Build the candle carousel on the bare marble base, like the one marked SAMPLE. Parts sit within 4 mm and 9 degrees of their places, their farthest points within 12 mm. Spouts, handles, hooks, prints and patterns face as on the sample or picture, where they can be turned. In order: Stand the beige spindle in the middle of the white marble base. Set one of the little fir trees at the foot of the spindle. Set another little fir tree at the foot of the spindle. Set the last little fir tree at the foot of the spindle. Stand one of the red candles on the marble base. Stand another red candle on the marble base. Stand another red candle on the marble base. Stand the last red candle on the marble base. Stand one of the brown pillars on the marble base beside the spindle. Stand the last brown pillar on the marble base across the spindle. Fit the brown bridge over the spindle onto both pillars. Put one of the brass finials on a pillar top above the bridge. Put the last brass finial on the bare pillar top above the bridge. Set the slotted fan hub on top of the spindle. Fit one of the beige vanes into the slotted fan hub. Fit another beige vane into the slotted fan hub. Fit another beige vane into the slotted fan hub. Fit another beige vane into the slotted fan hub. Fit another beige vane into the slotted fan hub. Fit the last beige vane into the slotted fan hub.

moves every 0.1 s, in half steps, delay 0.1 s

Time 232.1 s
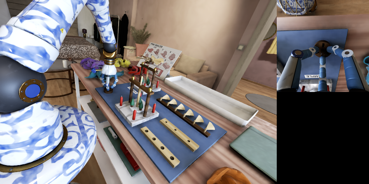C528 R468591428500600501494499600026t500479647i519510646m481510646e457475367

Rt500505500
Rt500505500i496498500m504498500
Rt500505500i496498500m504498500
Rt500505500i496498500m504498500
Rt500506500i496498500m504498500
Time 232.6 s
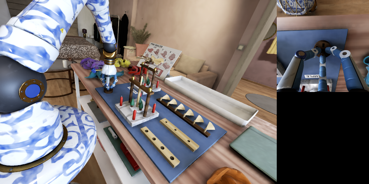C528 R468591428500600501494499600014t500487647i514507646m487507646e457475367

Rt500501500i498499500m500501500
Rt500505497i494497497m507496497
Rt500510494i487493492m513492492
Rt500513493i485491490m516491490
Rt500509495i488493493m512493493
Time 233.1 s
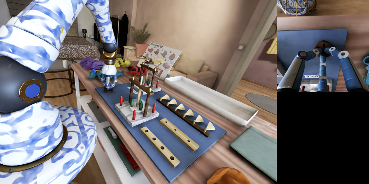C528 R468591428500600501494499600008t500490646i511506646m489506646e457475367

Rt500509495
hold
Rt500510495i488493493m513493493
hold
Ri487493492m513493492
R500496500i487492492m514493492
R500490500t500511494m514493491
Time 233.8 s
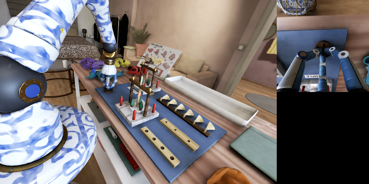C528 R468591428500600501494499600008t500490646i511506646m489506646e457475367

R511472500i486492491
R532448501501504498500m515492491
R555430500501508498500i485492491
R574426495500512500500t500512494
R584428488500512500500t500513493i484491490m516491490
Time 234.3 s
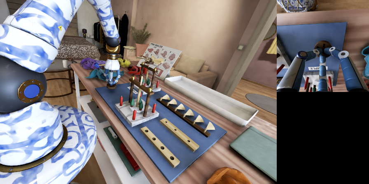C528 R475581428501600501497499600007t500490646i511506646m489506646e459472362

R588430479500512500500
R584430471500514500500
R583430464500516500500
R579430454498514499500
R574432445498514499500
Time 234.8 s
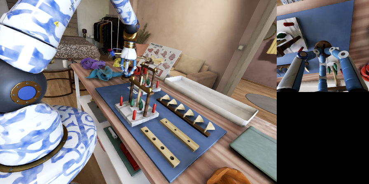C528 R497562422501600502510498599007t500490646i511506646m489506646e464467353

R568432438500514500500
R562436429500514500500
R554440421498514499500
R546444413498514499500
R537452409498512499500
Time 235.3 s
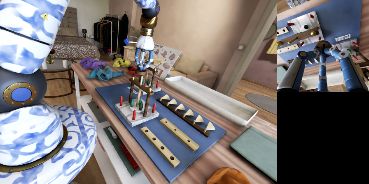C528 R514545404501600502522498597007t500490646i511506646m489506646e465461341

R526464411500510500500
R516480428499508502500
R507500455497506501500
R503508477
R501506492
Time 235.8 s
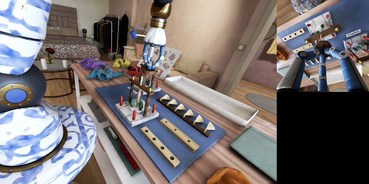C528 R520537384501600502531498595007t500490646i511506646m489506646e461456330

Rm517492490
hold
hold
hold
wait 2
R492500499
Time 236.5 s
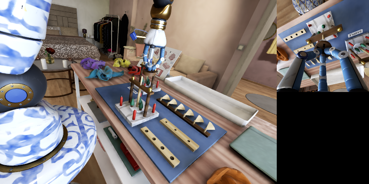C528 R520538383501600501531499595007t500490646i511506646m489506646e461456330

R485502495
R473504492500502500500
R465506491
R472510494501500503500
R486512498501500503500
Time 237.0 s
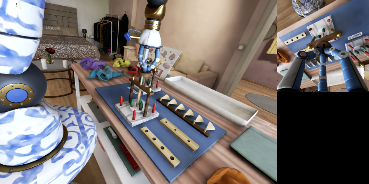C528 R514539381501600501532499595007t500490646i511506646m489506646e458454327

R496514500
R498514499
R500514500
R502516501
R500522500
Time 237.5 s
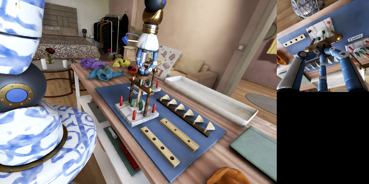C528 R513543381500600502532499595007t500490646i511506646m489506646e458454327

R500526500
R500520500
hold
R500506500
R500502500
R500500500
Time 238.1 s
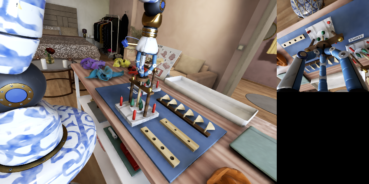C528 R513545381500600502532498595007t500491646i511506646m490506646e458455328

hold
hold
Rt500512494i483491489
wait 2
Rt500506497i491495495m509496495
R502500501t500500499i499500500m501500500
Rt500499500i501500500m499500500
Rt500499500i501501500m499501500
Rt500498500i502501500m498501500
Rt500497500m498501500
Rt500491500i506504500m494504500
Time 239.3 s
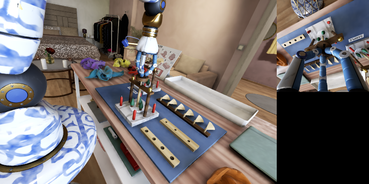C528 R513545381500600501532499595012t500488646i513507646m487507646e458455328

Ri505503500m495503500
Ri503502500
hold
R500496500t500499500i501501500
R500484500
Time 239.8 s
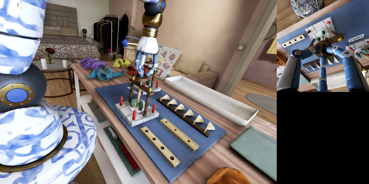C528 R513545381500600501532499595025t500479646i518510646m482510646e458455328

R502470501
R516458513
R534454528
R537470531
R530490526
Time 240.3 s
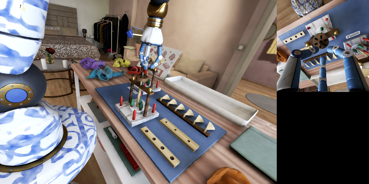C528 R518536385500600501532499595027t500479646i519511646m482510646e460455329

R515500515
hold
hold
hold
Rt500505501i499499500
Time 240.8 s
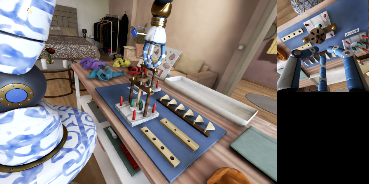C528 R521536388500600501532499595027t500479646i519511646m482510646e463457332

Rt500510497
Rt500515492
Rt500515492
Rt500514491
Rt500513490
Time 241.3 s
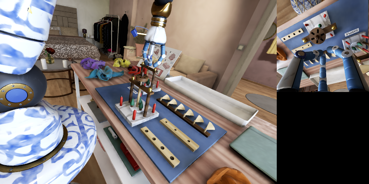C528 R521536388500600501532499595015t500495640i518510646m482510646e463457332

Rt500513489
Rt500512489
Rt500510491
Rt500509492
Rt500509489
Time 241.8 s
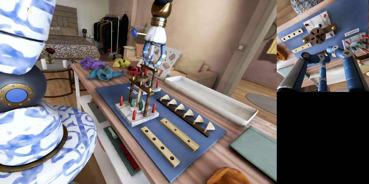C528 R521536388500600501532499595021t500514625i518510646m482510646e463457332

Rt500509491
R502498501t500508491
R508494506500504500500t500505493
R518496514500508500500
R535522530500516500500t500501497
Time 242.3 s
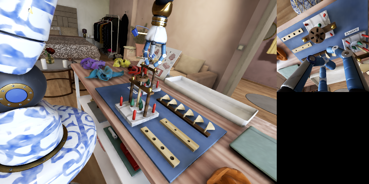C528 R522535389500600501534499594029t500525611i518510646m482510646e463457333

R549554543500522500500t500501497
R556574551498528499500t500501497
R556582551499532497500t500501497
R555588548501534498500t500501497
R554592547501536498500t500501497
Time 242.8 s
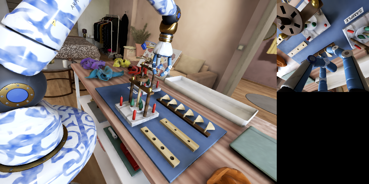C528 R535551400500600500555500584030t500527607i518510646m482510646e475467346

R553594545501536498500t500501497
R551594544501534498500t500500497
R544592539501530498500t500500497
R537586531502526496500t500500497
R524566521502518496500t500501499
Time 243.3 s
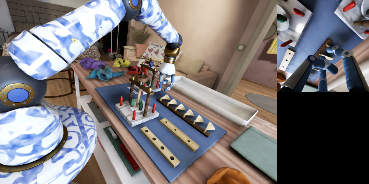C528 R548576411500600499577501564030t500527602i518510646m482510646e488487360

R512544512503512499500
R503522503t500501501
Rt500500501
hold
hold
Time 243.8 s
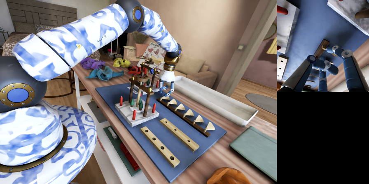C528 R550584413501600500582499558031t500529602i518510646m482510646e491495363

hold
R500508500
R502518501
R502530501e500514511
R500534500
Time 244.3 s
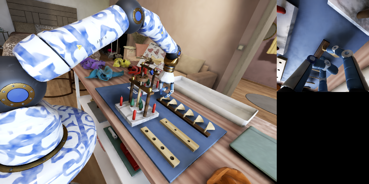C528 R551587413501600500582499558031t500528602i518510646m482510646e492495364

R500528500
R501516498
hold
hold
hold
Ri494497501m505497501
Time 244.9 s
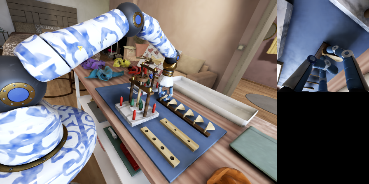C528 R551592413501600500582499558031t500528602i518510646m482510646e492498365

hold
R500500500m505497500
Ri493496499m506496500
Ri492496498m507496499
Ri493496498m507496499
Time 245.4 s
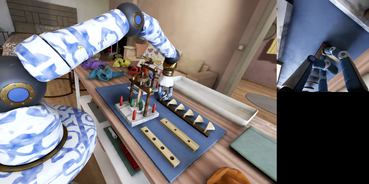C528 R551592413501600500582499558020t500528602i511506647m488507647e492498365

Rm506497498
Ri493496497m510496496
Ri490496496
Rt500500497
Rt500499497i487498494
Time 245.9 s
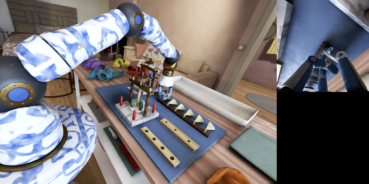C528 R551592413501600500582499558015t500528602i508503647m491503647e492498365

Ri486499493
Ri485500493
R500492500
R499482497500502500500
R498466495500510500500
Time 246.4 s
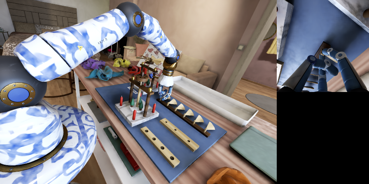C528 R551591413501600500582499558014t500527599i506503646m489503648e492498365

R498452490500520500500
R496450483500530500500
R493454477500536500500
R490458474500538500500
R490460474497540501500
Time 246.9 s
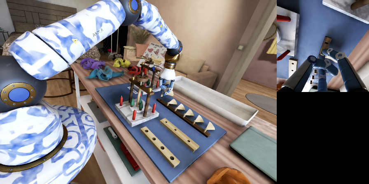C528 R549579409501600500593499537014t500527599i506503646m489503648e489490363

R490462474497540501500
R489464476500540500500
R486466477500540500500
R487466475499540502500
R488468477499538502500
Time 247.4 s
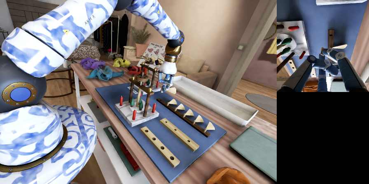C528 R546569403501600500600499500014t500527599i506503646m489503648e483481359

R488468477498538499500
R485468478498540499500
R484468478499540502500
R485470478499538502500
R485472480500538500500
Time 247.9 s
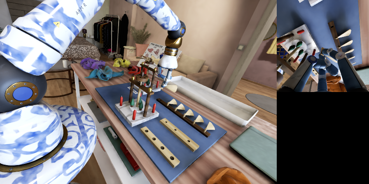C528 R542561396500600500593500464014t500527599i506503646m489503648e477474356

R483470479498540499500
R483470479498540499500
R483472479499540502500
R482470481499538502500
R480470480500538500500
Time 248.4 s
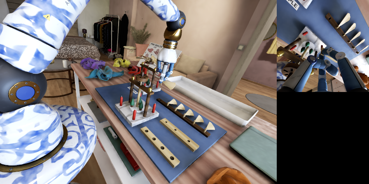C528 R538553391500600500574500433014t500527599i506503646m489503648e471469352

R479472482498540499500
R480472480498540499500
R479472482499538502500
R478472481499540502500
R475472483500540500500
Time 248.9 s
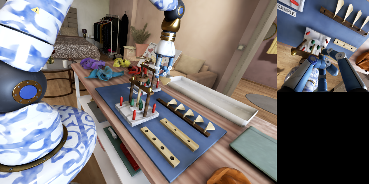C528 R532546386500600500546500411014t500527599i506503646m489503648e464463348

R474472484500538500500
R475472483498538499500
R472474484497540501500
R470474483499540502500
R468474484500540500500
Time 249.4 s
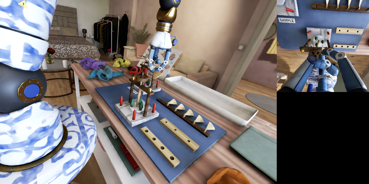C528 R525539382500600500510500401014t500527599i506503646m489503648e458459342

R464476482500538500500
R461482485498538499500
R458492486497540501500
R464510489499538502500
R471524492500536500500
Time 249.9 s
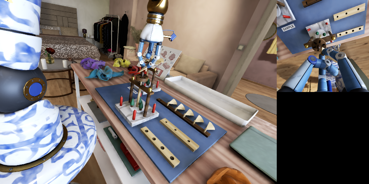C528 R515535378500600500474500403014t500527599i506503646m489503648e451454333

R483526495500528500500
R492520499500516500500
R500512500500508500500
hold
R500500500
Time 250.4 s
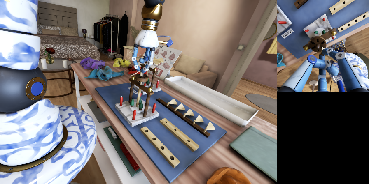C528 R512540377500600500457500410014t500527599i506503646m489503648e450454330

hold
hold
hold
hold
R502500501502498505500
R503500499504496511500
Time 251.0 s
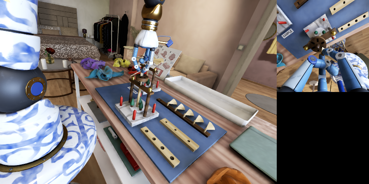C528 R512540377499600501457500410014t500527599i506503646m489503648e450454330

R503502499508494517500
R503504497511492520500
R504504500508492517500
R504506500504494511500
R501508498502498505500
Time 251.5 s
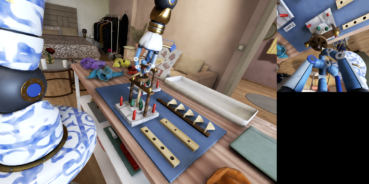C528 R512541377486599507463501407014t500527599i506503646m489503648e453455334

R498508499
R498508499
R500508500
hold
hold
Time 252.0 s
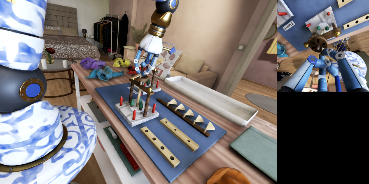C528 R512543377484598507463501407014t500527599i505503646m489503648e454456335

R500502500
hold
hold
R498506499505500498500
R497510497511500496500
R497512497511500494500
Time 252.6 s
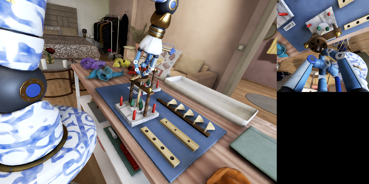C528 R512544377485598510463504407014t500527599i505503646m489503648e454455335

R501512498509500495500
R500510500505500498500
R500510500t500500499i503500501
R501508503497500501500
R500504504491500505500
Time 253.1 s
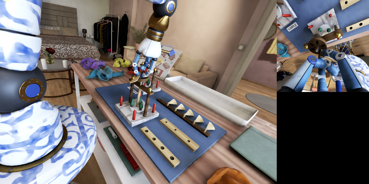C528 R512545377488598515463509408014t500527599i505503645m488502648e453454331

R502496505486502507500i497499499m508500497e504514537
R502490505484502506500t500500501i495499498m505500498
R500492504489500504500
hold
hold
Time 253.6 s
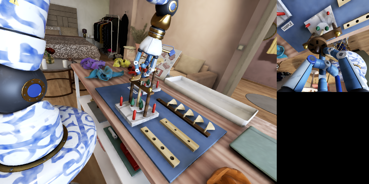C528 R512544378483598506462499407015t500527599i509503647m491503647e454457338

hold
Rt500500499i506503500m495503500
hold
Rm495503500
Ri506504500m495504500
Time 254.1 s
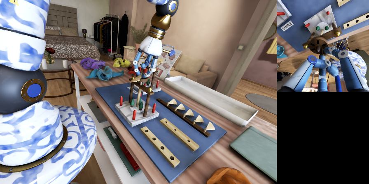C528 R512544378483598506462499407020t500527599i513506647m488505647e454457338

Ri503503500m495504500
Rt500500501m497503500
Rm498502500
Rt500501502i500501500m500501500
Rt500501502m500501500
Rt500501502
Rt500501502
Rt500500501
R500498500498500499500
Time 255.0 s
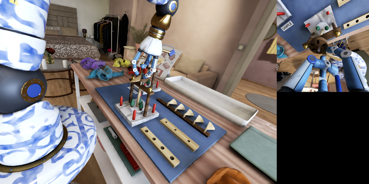C528 R512544378483598506462499407029t500529602i517509647m484509647e454457338

R501498498498502495500
R501496498498504488500
R501494498499504487500
R500494500498504488500
R500498500499502493500
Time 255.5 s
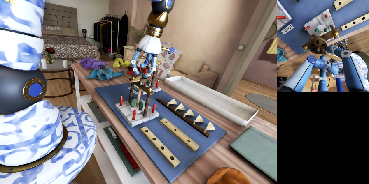C528 R512544377490599504460500408028t500528602i517509647m484509647e452456335

R500498500
hold
hold
Ri494497500m506497500
hold
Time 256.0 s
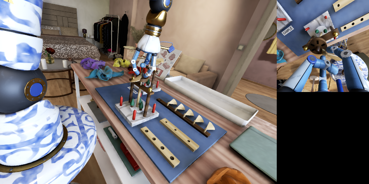C528 R512543377493600504460501409028t500528602i517509647m484509647e451455334

Rm506497500
Ri493496499m507496498
Ri493496498m506496498
hold
Ri492496497m507496498
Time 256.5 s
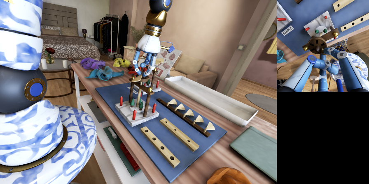C528 R512543377493600504460501409017t500528602i509504647m491504646e451455334

Rt500500498i491497497m509497497
Rt500499497i490498497m510499497
Ri488499496m512499496
Ri486499494m514500494
Ri485500493m515500493
R500502500498500499500
